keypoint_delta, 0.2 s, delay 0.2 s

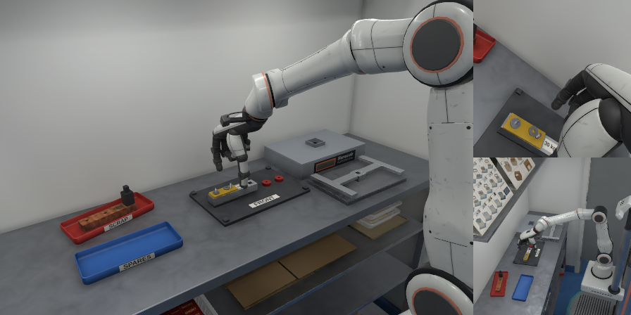R -31 433 887, -3 100 1, -57 -3 82, 69, tips 22 1 177, 21 122 178, 9 62 106, -14 57 94, -31 55 85. Base. Camera 531, -1 40 92, 100 3 0

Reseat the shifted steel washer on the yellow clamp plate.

R503511502486500521513500483t500515500i502479478m500500500r500500500l501499499 B500500500
